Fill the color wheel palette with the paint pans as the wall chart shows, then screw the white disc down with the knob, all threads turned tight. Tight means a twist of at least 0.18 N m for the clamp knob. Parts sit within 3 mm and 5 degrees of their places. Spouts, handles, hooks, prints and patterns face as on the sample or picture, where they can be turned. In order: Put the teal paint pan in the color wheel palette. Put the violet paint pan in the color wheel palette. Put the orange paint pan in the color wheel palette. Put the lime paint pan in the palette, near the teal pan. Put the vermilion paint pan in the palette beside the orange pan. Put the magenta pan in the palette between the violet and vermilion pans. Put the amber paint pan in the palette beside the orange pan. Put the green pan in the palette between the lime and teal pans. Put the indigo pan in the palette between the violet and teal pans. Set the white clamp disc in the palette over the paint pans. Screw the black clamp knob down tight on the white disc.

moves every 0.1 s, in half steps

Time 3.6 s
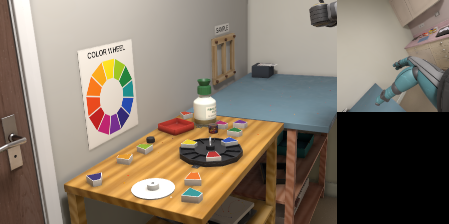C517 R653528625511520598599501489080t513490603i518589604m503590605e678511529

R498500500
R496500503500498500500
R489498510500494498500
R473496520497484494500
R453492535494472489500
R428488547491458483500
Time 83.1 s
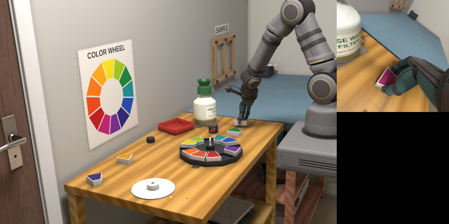C517 R569628645472596497544515589035t513512604i518561605m503558605e604517586

R500516502
R500514500
R498510500
R500506500
R500504500
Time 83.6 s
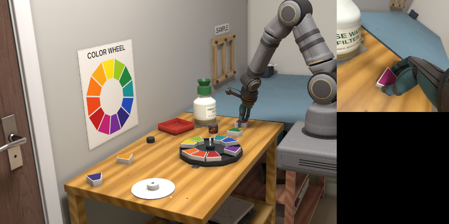C517 R569631645472596497544515589035t513512604i518561605m503558605e602518587

hold
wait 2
Rt500516497i500490498m501495498
R500500502t500505500i500497500m500498500
Rt500499500i500501500m500501500
R500496500500500502500t500499500i500501500
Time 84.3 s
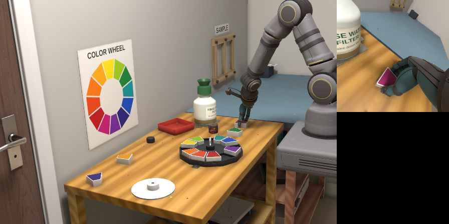C517 R569631645472596497544515589038t512510605i518562606m503559605e602518587

R500486500t500499500i500502500m500502500
R500474500t500498500i500502500m500503500
R500460500500498500500t500495500i500507500m500507500
R500446500502494498500t500491500i500512500m500515500
R498424500505480495500t500487500i500516500m500518500
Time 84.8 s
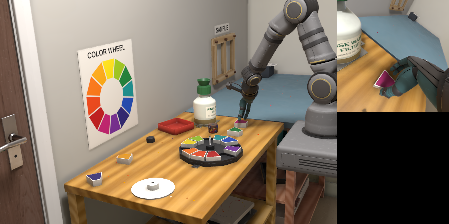C517 R569624645472596498542515590054t512503605i518571606m503570606e606516584

R498406500511464494500t500487500i500515500m500518500
R498404498517440489500t500493500
R498412498520422487500
R498436498520414485500
R498456498518416485500
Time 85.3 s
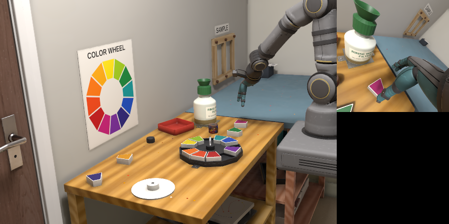C517 R569607644480598498500502600077t512494605i518584606m503584606e618512573

R498474498514426488500
R496486499511440490500
R498496500509452493500
R498500500507458493500
R498502500507462493500
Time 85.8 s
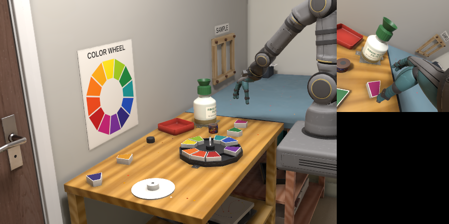C517 R569605644487599498463497593077t512494605i518584606m503584606e621511571

R498502500505462493500
R498506500505462493500
R498510500505460493500
R498514502505458493500
R498516502505458493500
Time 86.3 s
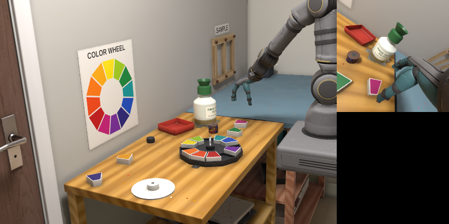C517 R569607643493600498439497580077t512494605i518584606m503584606e621511573

R496516503505458493500
R496530501505452493500
R496554501505444491500
R496570501503446491500
R496572503503458493500e418530545
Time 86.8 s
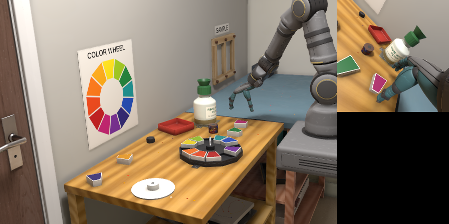C517 R569616643499600499416500555077t512494605i518584606m503584606e610514578

R498560502502474498500
R500542500
R502524500
hold
R500504500
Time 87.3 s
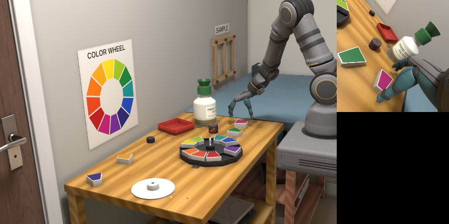C517 R569623643500600500412500548077t512494605i518584606m503584606e602517583

hold
hold
R498514500500496498500t500503500i500498500m500498500
R498528498500492498500t500508500i500492500m500492500
R498540498500490500500t500511500i500489500m500489500
R498542500500492500500t500510500i500490500m500489500
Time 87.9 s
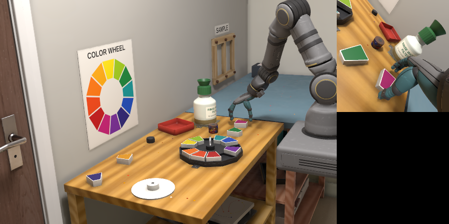C517 R568626643500600500411500545063t512501605i518577606m503577606e599519585

R500532500t500510500i500490500m500488500
R500520500t500510500i500491500m500495500
R500508500i500497500m500495500
R500502502t500498500m500499500
R500500502t501504499i499496499m500496499
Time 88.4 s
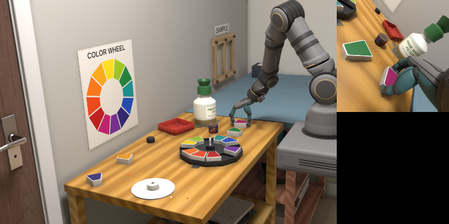C517 R568630643500600500410500543046t512509605i518568606m503568606e596521587

R500498502t501512498i499490498m500494498
Rt501519497i499487498m500493498
R500498500
Rt501520497i500487498m501492499
R498496500
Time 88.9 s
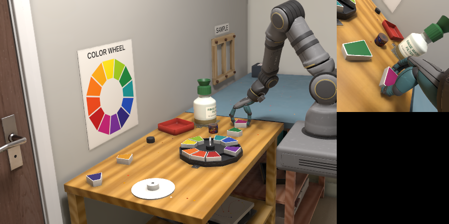C517 R568630643500600500410500543043t513510604i518566605m503566605e596521587

R497480494500494500500
R493462483502486502500
R487444455509464507500
R477436427516440510500
R471440401522418515500
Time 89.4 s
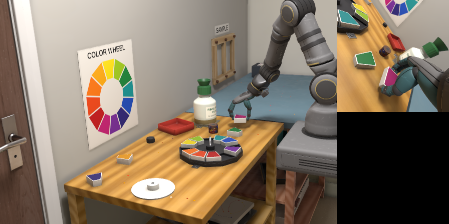C517 R566622636496600505403495523043t513510605i518565605m504566605e603517582

R466450384527402518500
R463460372527394520500
R460468368527390520500
R460476366525386517500
R458482365520384511500
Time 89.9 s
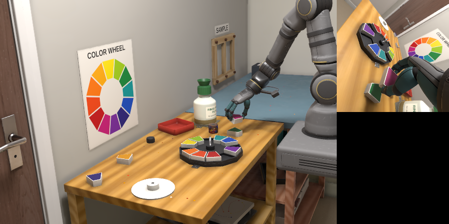C517 R557614611477596514414486452043t513510605i518565605m504566605e613513576

R456488365512384502500
R454492365507384495500
R454498367502384486500
R454502371499384478500
R453506374496386470500e399534485
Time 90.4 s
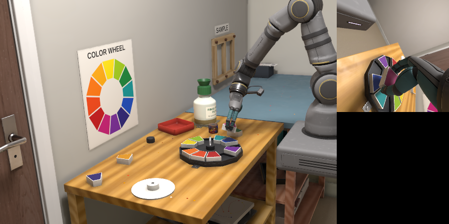C517 R548613584478597498474492404043t513510605i518565605m504566605e606514574

R453510378493390467500
R456514383493398467500
R462520394494408471500
R469526412493424479500
R476530431494440485500
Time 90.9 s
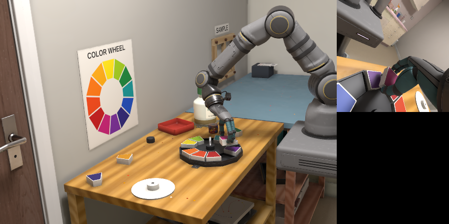C517 R541617562503599488536487408043t513510605i518565605m504566605e585524570

R483526456495460493500
R491522477
R497512490498490500500
hold
hold
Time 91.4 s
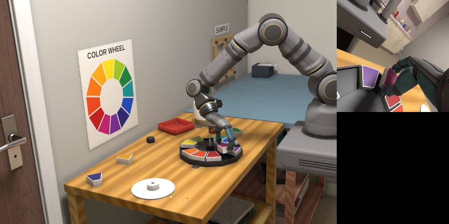C517 R539621558507599487549485414043t513510605i518565605m504566605e579529568

hold
hold
R502510502499502504500
R503520504498502510500
R502526502
R500524502
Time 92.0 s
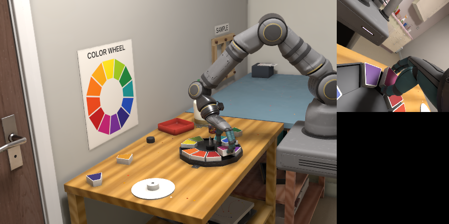C517 R539624558503599486548486414043t513510605i518565605m504566605e579529568

R500518502
R499514504
R497508507
R497504509
R496502511502502502500
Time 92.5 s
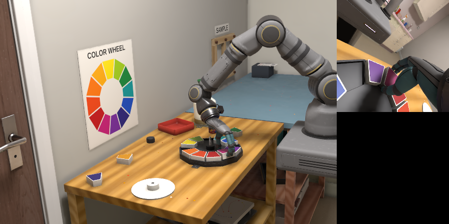C517 R539626558503599485548486414043t513510605i518565605m504566605e577531569

R496502511507502503500
R497504507511500506500
R500506502516500510500e513486480
R502508498518500511500
R502508498520500511500m499491498
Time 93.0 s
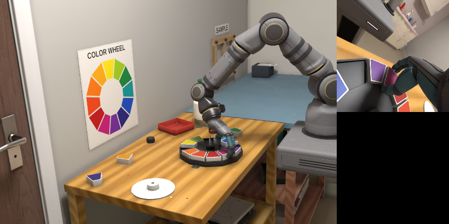C517 R539627559498600494549496413043t512511605i518566605m504567606e579529567

hold
R500504500509500505500
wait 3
Rt501515498i500490499m500493499
R498502502t500505500i500497500m500498500
R498500502t500499500i500501500m500501500
R498498502t500499500i500501500m500501500
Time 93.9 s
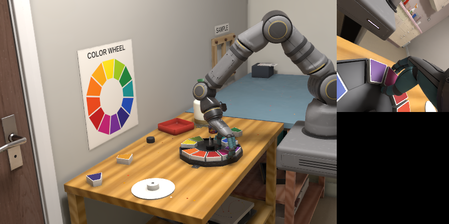C517 R539627559495600499549501413045t512510605i518568605m503568606e581527565

R498488502t500498500i500502500m500502500
R498476502500502500500t500498500i500502500m500502500
R497460507500508502500t500495500i500505500m500506500
R494448515500518502500t500490500i500510500m500511500
R486438530501538506500t500487500i500514500m500514500
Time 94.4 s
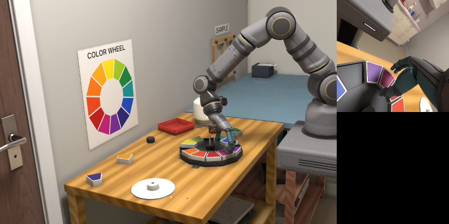C517 R538621560494600500544502410061t512502605i518576606m503576606e584525565

R479430548501560508500
R471428565500582510500
R465430576498596514500
R462434585494602517500
R459438589493604519500
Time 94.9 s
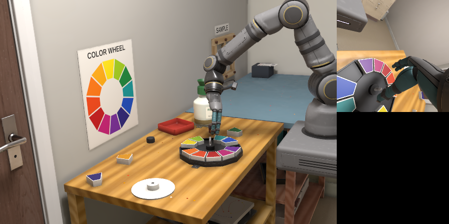C517 R532607573487599504487503401077t512494605i518584605m503584606e596517569

R457442593491606520500
R458446595491606520500
R456448598489604522500
R452450600487604524500
R451450606485604524500
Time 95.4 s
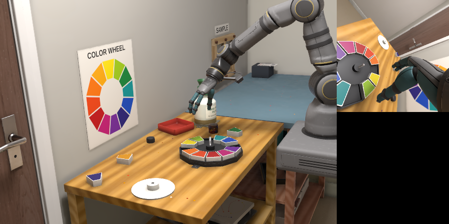C517 R522597592477597510425489435077t512494605i518584605m503584606e606514571

R448452613484604527500
R445452619482600527500
R442454624482596527500
R441460622483582525500e464510503
R446466613485566520500
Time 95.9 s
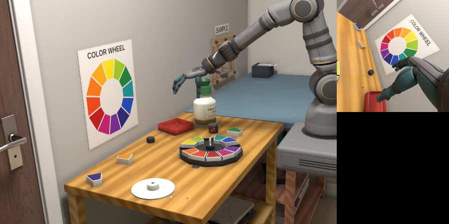C517 R511588616470594516405470496077t512494605i518584605m503584606e606514572

R454474596490546516500
R461480577493528509500
R472486555499514506500
R481492533
R490496518500502502500
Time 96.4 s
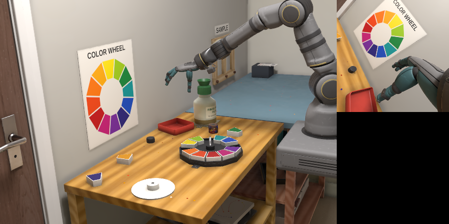C517 R505584629467593518407465513077t512494605i518584605m503584606e599517574

hold
hold
hold
hold
B500503500
B499510500
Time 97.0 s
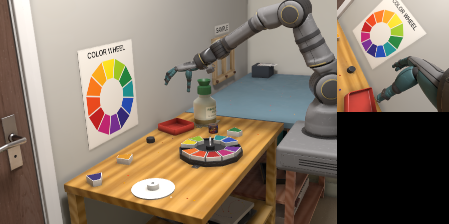C517 R504584629467593517407464513077t512494605i518584605m503584606e598517573

B498521499
B497533499
B496544498
B496552498
B496558498
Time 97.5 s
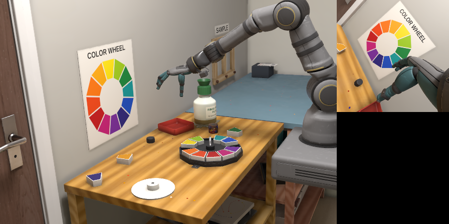C517 R495584610467593518408464513077t512494605i518584605m503584606e590517557

B495563498
B494567498
B494568498
B495566498
B495562498
